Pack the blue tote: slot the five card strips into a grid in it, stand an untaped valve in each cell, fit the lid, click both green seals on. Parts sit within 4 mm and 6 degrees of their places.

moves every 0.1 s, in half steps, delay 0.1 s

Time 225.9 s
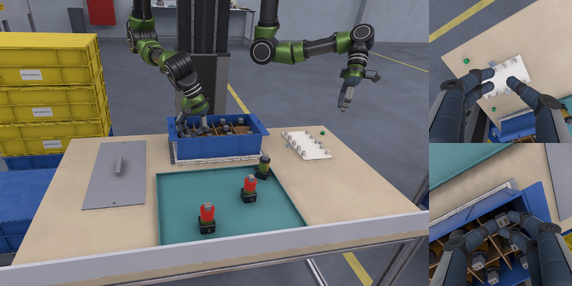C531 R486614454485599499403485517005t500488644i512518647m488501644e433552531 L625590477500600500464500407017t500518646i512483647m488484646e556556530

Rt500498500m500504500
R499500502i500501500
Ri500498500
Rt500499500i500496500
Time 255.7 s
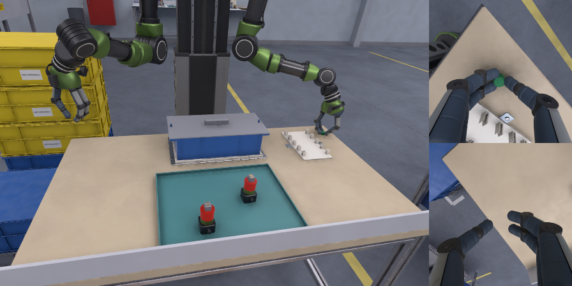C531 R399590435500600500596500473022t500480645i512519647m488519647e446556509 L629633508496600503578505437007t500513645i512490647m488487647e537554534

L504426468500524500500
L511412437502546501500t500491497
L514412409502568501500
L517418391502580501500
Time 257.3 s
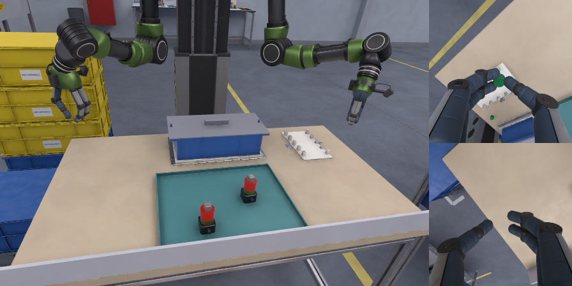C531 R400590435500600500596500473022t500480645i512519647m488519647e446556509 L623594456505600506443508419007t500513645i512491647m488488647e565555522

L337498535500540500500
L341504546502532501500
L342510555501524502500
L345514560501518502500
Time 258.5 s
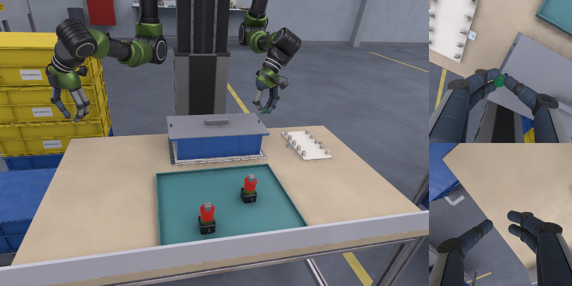C531 R399590435500600500596500473022t500480645i512519647m488519647e445556509 L551597479509600505415510448007t500513645i512491647m488488647e549546571

hold
hold
hold
hold
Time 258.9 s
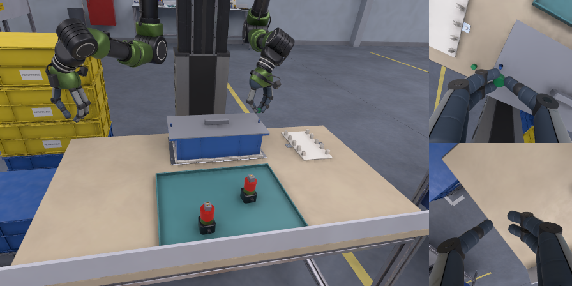C531 R399590435500600500596500473022t500480645i512519647m488519647e446556509 L548598480508600505415509449007t500513645i512491647m488488647e550546572

L502512501498500499500
L506524500495500497500
L507536498
L506538500495500497500
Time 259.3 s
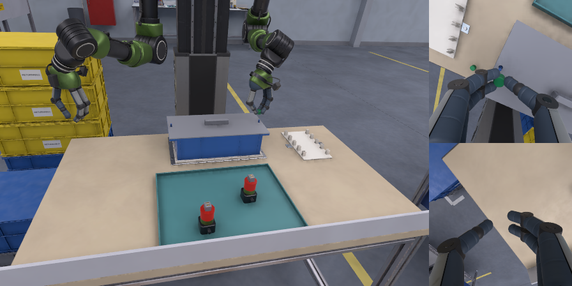C531 R399590435500600500596500473022t500480645i512519647m488519647e446556509 L549600480509600503415509448007t500513645i512491647m488488647e550545573

L504534499
L504528501496500499500
L502522501
L501518502
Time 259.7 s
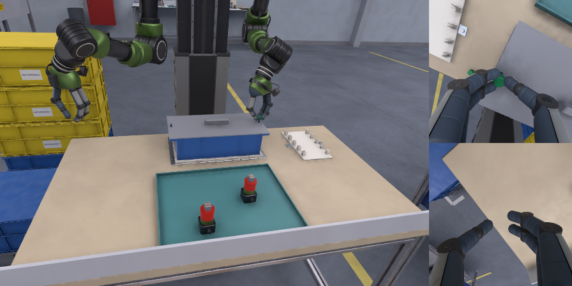C531 R399590435500600500596500473022t500480645i512519647m488519647e446556509 L549605479510600502415509448007t500513645i512491647m488488647e550545573

L499512502i500507497m500510496
hold
hold
hold
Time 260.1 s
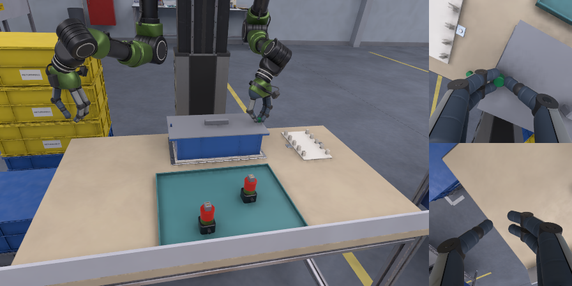C531 R399590435500600500596500473022t500480645i512519647m488519647e446556509 L550607479510600501415509448007t500513645i512490647m488488647e550545574

Lt500493497i500506497m500507497
Lt500498499i500502499m500502499
Lt500501500i500499500m500499500
Lt500502500i500498500m500498500
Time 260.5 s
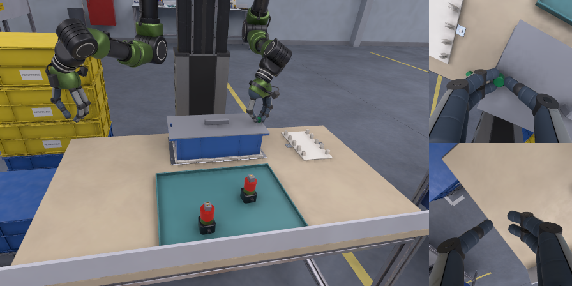C531 R399590435500600500596500473022t500480645i512519647m488519647e446556509 L549607479510600501415509448009t500514645i512489647m488487647e550545574

Lt500503500i500497500m500497500
Lt500504500i500496500m500496500
Lt500505500i500492499m500495500
Lt500503500i500493499
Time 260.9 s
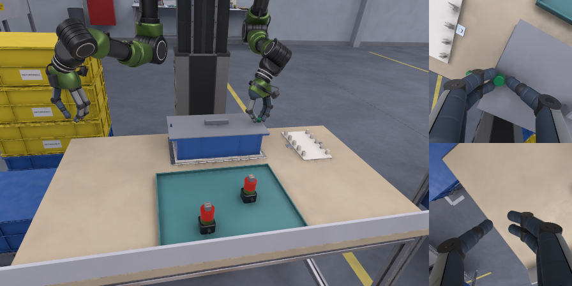C531 R399590435500600500596500473022t500480645i512519647m488519647e446556509 L549607480510600501415509448018t500518645i512484647m488483647e550545574

Li500496500
Li500499500
hold
Li500501500
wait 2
L503484503499500502500
L509472506501500504500
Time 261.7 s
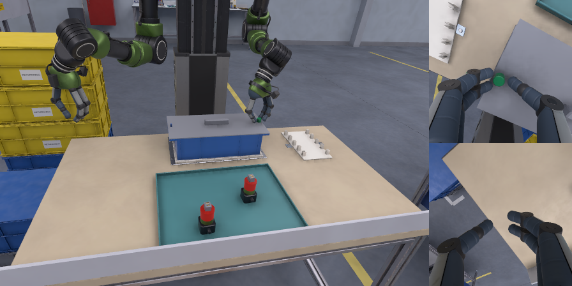C531 R399590435500600500596500473022t500480645i512519647m488519647e445556509 L549607480510600501415509448022t500520645i512481647m488481647e550545574

L524472513499500512500
L534482520499500518500
L531492517498500516500
L520498511
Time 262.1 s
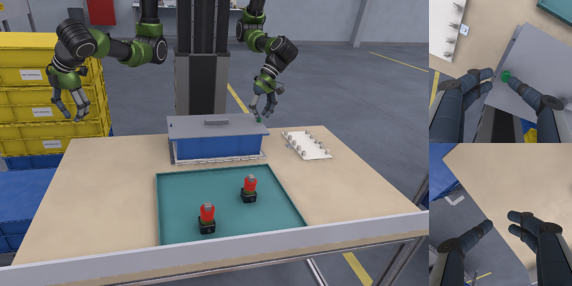C531 R399590435500600500596500473022t500480645i512519647m488519647e446556509 L553603482502600501415502448022t500520645i512481647m488481647e541544572

L509510506499500504500
L503522503
L501532502
L501538502t500501501
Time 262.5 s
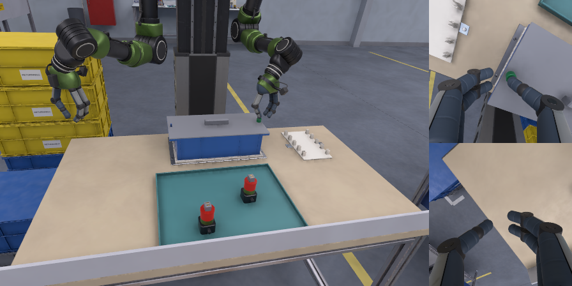C531 R399590435500600500596500473022t500480645i512519647m488519647e446556509 L554604482500600500414500448021t500519644i512481647m488481647e539544572

L503538503
L505532505t500504503
L507516506t500506504
L509496506t500507505
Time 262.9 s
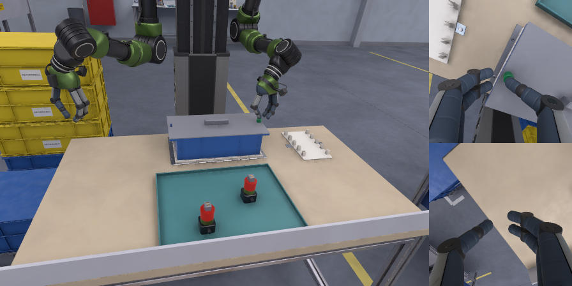C531 R399590435500600500596499473022t500480645i512519647m488519647e446555509 L553605482499600498414498448018t500516642i512481647m488481647e538544571

L507478506t500508506
L505466505t500507505
L501466502t500505503
Lt500499499
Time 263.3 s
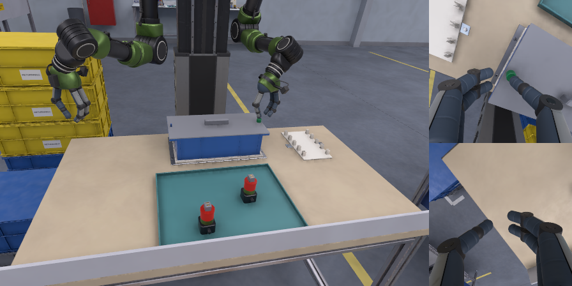C531 R400590435500600500596500473022t500480645i512519647m488519647e446556509 L554601482500600500415500448026t500524648i512481647m488481647e538544572

Lt500497498
Lt500496497
hold
Lt500499499
hold
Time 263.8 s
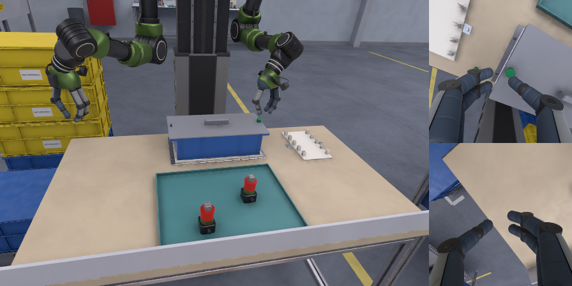C531 R399590435500600500596500473022t500480645i512519647m488519647e445556509 L554600482500600500414500448022t500520646i512481647m488481647e539544572

hold
hold
hold
L503502495500514500500t500502500i500498500m500498500
L508506486500530500500
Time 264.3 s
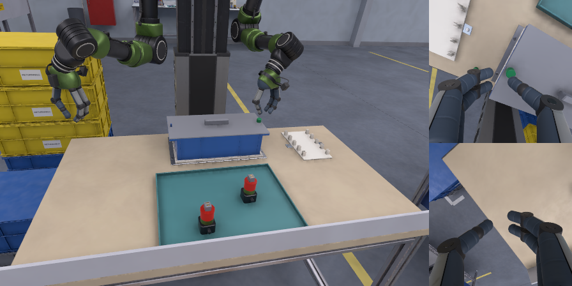C531 R399590435500600500596500473022t500480645i512519647m488519647e445556509 L554600482500600500414500449023t500520645i512481647m488481647e539545571

L512508478498552499500
L516510473494568498500
L518512472489580495500
L518512470481584493500
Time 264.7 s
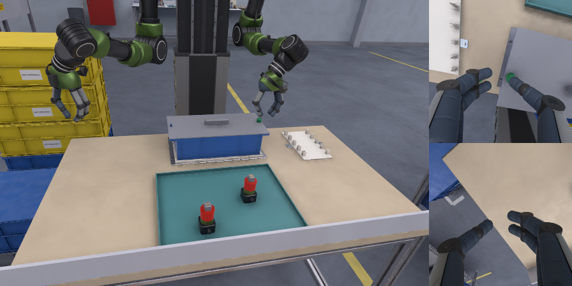C531 R399590435500600500596500473022t500480645i512519647m488519647e445556509 L556601479501600498404500474026t500522645i512479647m488479647e541548566

L518512472474584489500
L516510473469582485500
L514510477467580483500
L513510481466580479500
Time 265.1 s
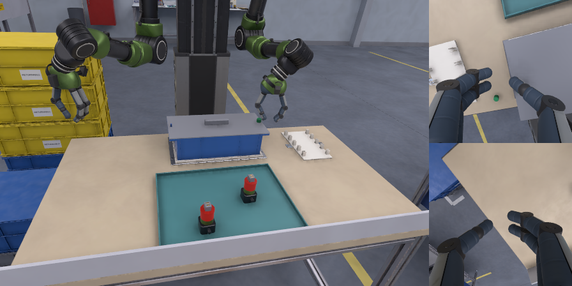C531 R399590435500600500596500473022t500480645i512519647m488519647e446556509 L559603473504598481403508524026t500522645i512479647m488479647e543550560

L514512485469578475500
L513512491475578470500
L514512495480578468500
L512512501484576467500
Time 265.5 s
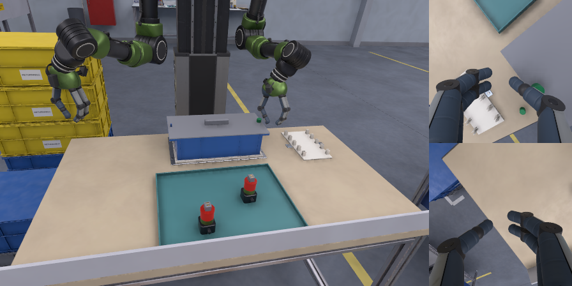C531 R399590435500600500596500473022t500480645i512519647m488519647e446556509 L562605470506593464424527559026t500522645i512479647m488479647e544550562

L512512507490576466500
L511510513495576465500
L509510519499576465500
L508510525504574464500
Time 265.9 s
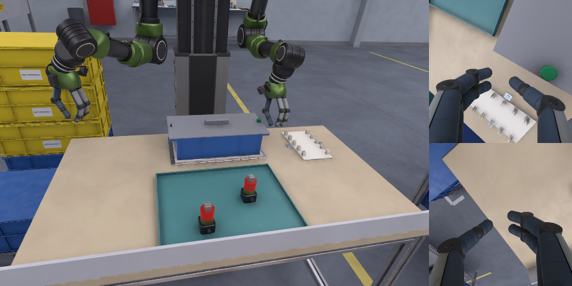C531 R399590435500600500596500473022t500480645i512519647m488519647e445556509 L563607471507590458456540580026t500522645i512479647m488479647e545549564

L508510531507574465500
L506510539513574466500
L506510545517576469500
L505510551520576470500
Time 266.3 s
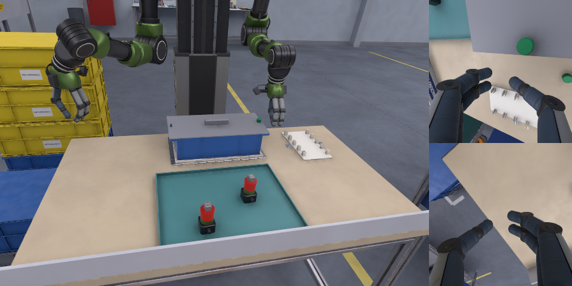C531 R399590435500600500596500473022t500480645i512519647m488519647e445556509 L564609477506591460505540592026t500522645i512479647m488479647e550547569

L505510557524578473500
L504512563527578476500
L505510566532580482500
L505512568535580487500
